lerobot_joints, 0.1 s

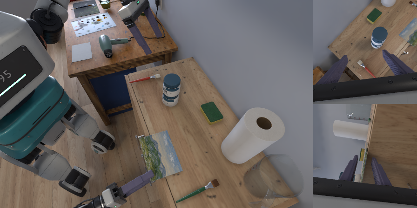R joints 57 33 -107 79 -109 -38 -96, 554 7 4, 57 82 1, 1 0 -100, 42. L joints 51 114 -31 129 102 -72 30, 371 430 252, 48 3 -88, 7 -100 0, 108. Torso joints 322. Camera 642 -98 673, -25 50 -83, 91 42 -2
{"right_j1.pos": 56.5, "right_j2.pos": 33.3, "right_j3.pos": -106.9, "right_j4.pos": 79.2, "right_j5.pos": -109.2, "right_j6.pos": -38.1, "right_j7.pos": -96.1, "right_grip.pos": 33, "left_j1.pos": 50.9, "left_j2.pos": 113.9, "left_j3.pos": -31.0, "left_j4.pos": 129.0, "left_j5.pos": 101.8, "left_j6.pos": -72.1, "left_j7.pos": 30.0, "left_grip.pos": 84, "t1.pos": 321.9}

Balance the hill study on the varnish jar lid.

{"right_j1.pos": 56.4, "right_j2.pos": 32.2, "right_j3.pos": -106.1, "right_j4.pos": 78.0, "right_j5.pos": -109.0, "right_j6.pos": -37.1, "right_j7.pos": -96.0, "right_grip.pos": 33, "left_j1.pos": 50.9, "left_j2.pos": 113.9, "left_j3.pos": -31.1, "left_j4.pos": 129.1, "left_j5.pos": 101.8, "left_j6.pos": -72.0, "left_j7.pos": 30.0, "left_grip.pos": 84, "t1.pos": 322.2}
